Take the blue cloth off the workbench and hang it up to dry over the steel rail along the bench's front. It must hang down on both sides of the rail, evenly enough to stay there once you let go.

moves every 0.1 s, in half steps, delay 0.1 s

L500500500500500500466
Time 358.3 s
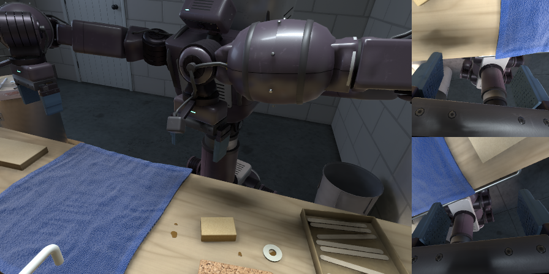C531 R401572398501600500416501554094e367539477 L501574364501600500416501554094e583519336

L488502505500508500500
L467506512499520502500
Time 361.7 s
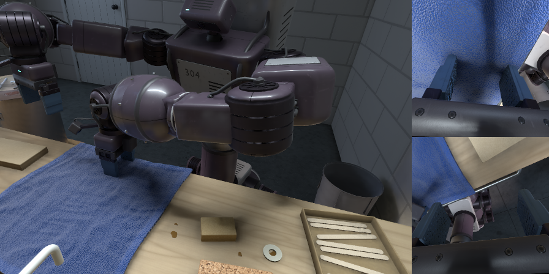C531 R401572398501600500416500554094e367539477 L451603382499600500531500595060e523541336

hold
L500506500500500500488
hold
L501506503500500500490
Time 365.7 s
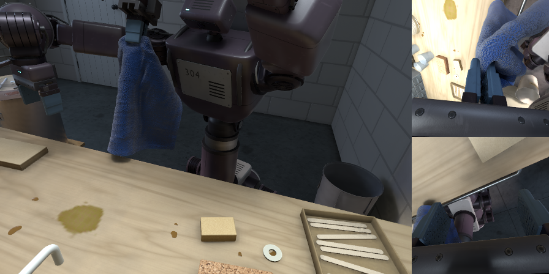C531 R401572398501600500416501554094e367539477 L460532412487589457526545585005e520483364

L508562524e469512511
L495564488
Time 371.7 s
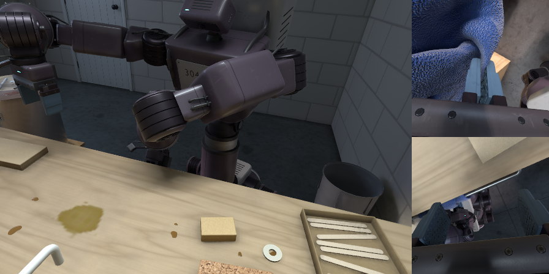C531 R401572398501600500416501554094e367539477 L462648417481577439522564573005e479562375

hold
hold
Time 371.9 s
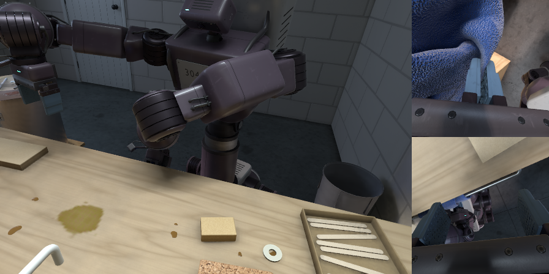C531 R401572398501600500416501554094e367539477 L462648417481577439522564573005e479562375

hold
hold
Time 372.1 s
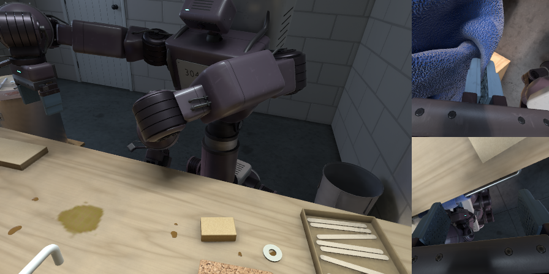C531 R401572398501600500416501554094e367539477 L462648417481577439522564573005e479562375

hold
hold
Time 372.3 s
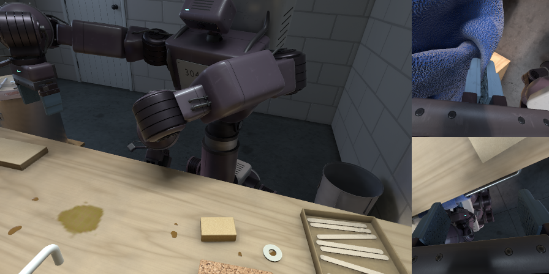C531 R401572398501600500416501554094e367539477 L462648417481577439522564573005e479562375

L500502500500500500510
L501502503500500500517
L502504505
L502504505500500500523
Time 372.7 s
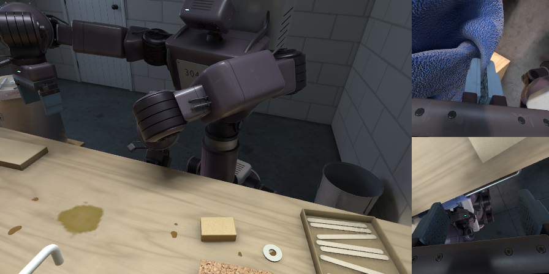C531 R401572398501600500416501554094e367539477 L462648417481577439522564574005e479562375

L502506505e502514501
L503502508e507520495
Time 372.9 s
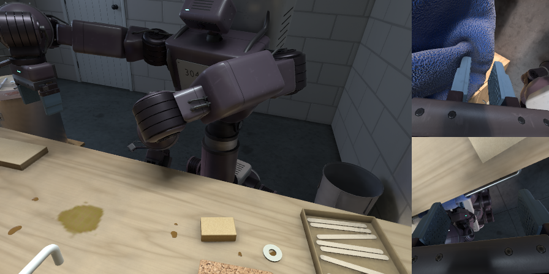C531 R401572398501600500416501554094e367539477 L462649418481577439522564574028e479563376

L508486520513500497500
L510466532526500493500
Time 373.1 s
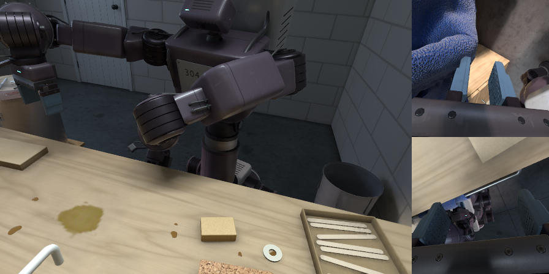C531 R401572398501600500416501554094e367539477 L462649418481577439522564574028e480565375

L513448540535500489500
L512438542536500487503
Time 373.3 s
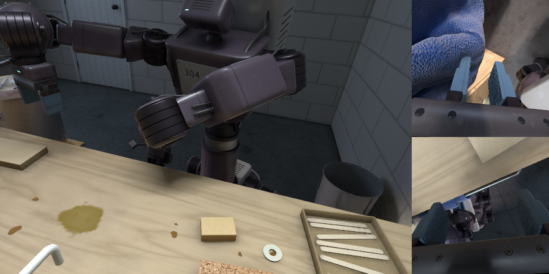C531 R401572398501600500416501554094e367539477 L463646422483582446524557579028e481564372

L511428539538500488503
L511420535538500488532
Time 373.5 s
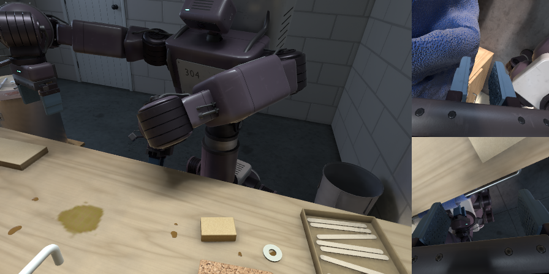C531 R401572398501600500416501554094e367539477 L464640426487589457526545585028e484562368

L509412527537500490500
L506410523532500490500e530464459
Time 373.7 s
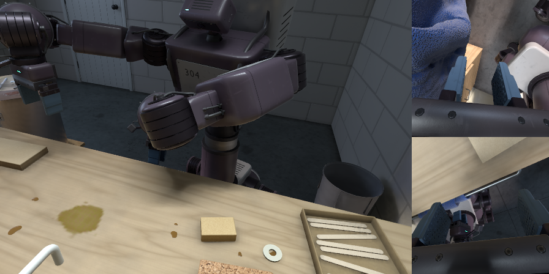C531 R401572398501600500416501554094e367539477 L466631430491595469528532591045e487559364

L503418517527500491500e523466469
L503434511519500494500
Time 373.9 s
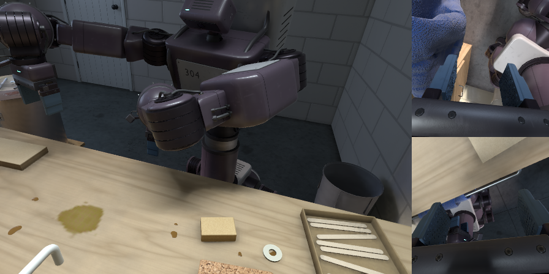C531 R401572398501600500416501554094e367539477 L466622432494598481528520594060e490556359

L502464505
L502486501503500499500
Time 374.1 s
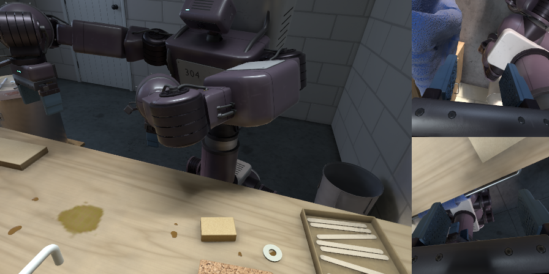C531 R401572398501600500416501554094e367539477 L467615434496599489529512595060e492553357

hold
hold
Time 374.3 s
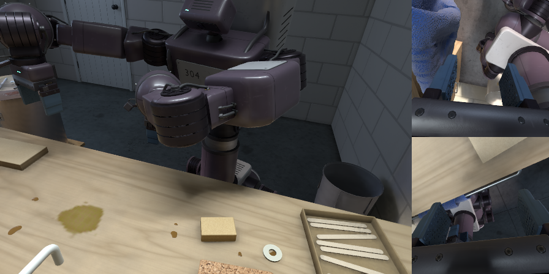C531 R401572398501600500416501554094e367539477 L467613434497599490529511595060e492552356

L498502499
hold
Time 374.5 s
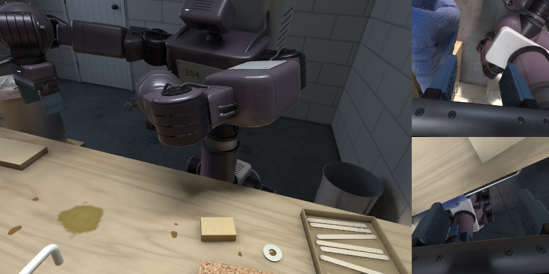C531 R401572398501600500416501554094e367539477 L467613434497599490529511595060e492552356

hold
hold
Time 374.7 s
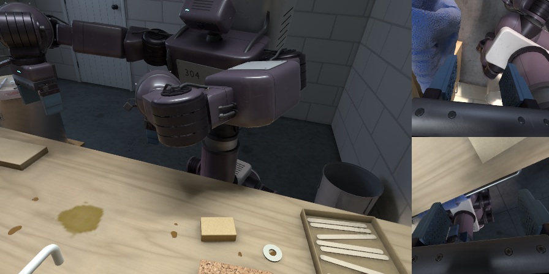C531 R401572398501600500416501554094e367539477 L467613434497599490529511595060e492552356

hold
hold
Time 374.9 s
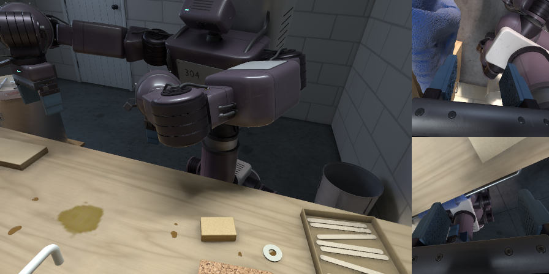C531 R401572398501600500416501554094e367539477 L467613434497599490529511595060e492552356

hold
hold
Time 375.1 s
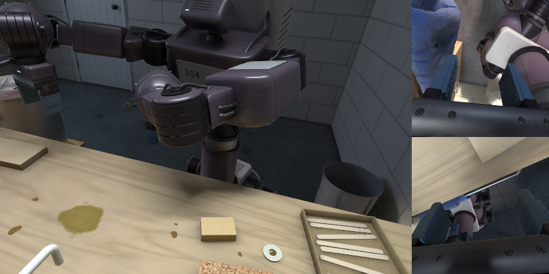C531 R401572398501600500416501554094e367539477 L467613434497599490529511595060e492552356

hold
hold
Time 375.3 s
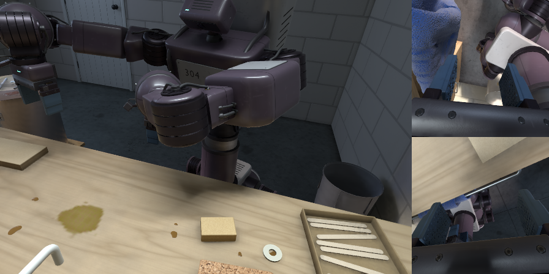C531 R401572398501600500416501554094e367539477 L467613434497599490529511595060e492552356

hold
hold
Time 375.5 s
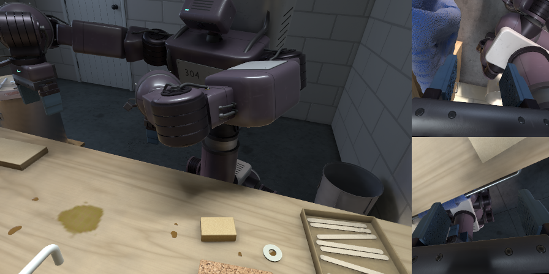C531 R401572398501600500416501554094e367539477 L467613434497599490529511595060e492552356

hold
hold
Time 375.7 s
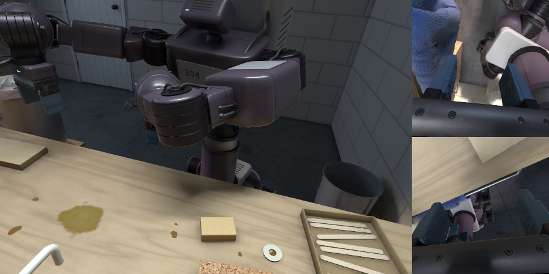C531 R401572398501600500416501554094e367539477 L467613434497599490529511595060e492552356

hold
hold
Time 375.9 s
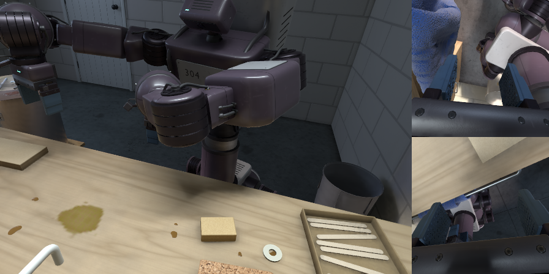C531 R401572398501600500416501554094e367539477 L467613434497599490529511595060e492552356

hold
hold
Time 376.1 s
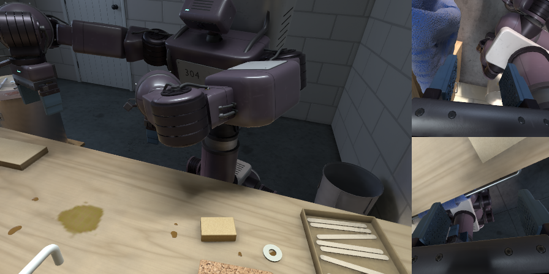C531 R401572398501600500416501554094e367539477 L467613434497599490529511595060e492552356

hold
hold
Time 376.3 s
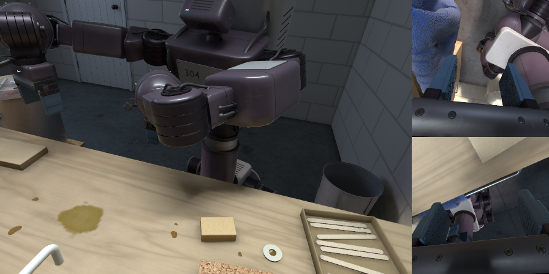C531 R401572398501600500416501554094e367539477 L467613434497599490529511595060e492552356

done
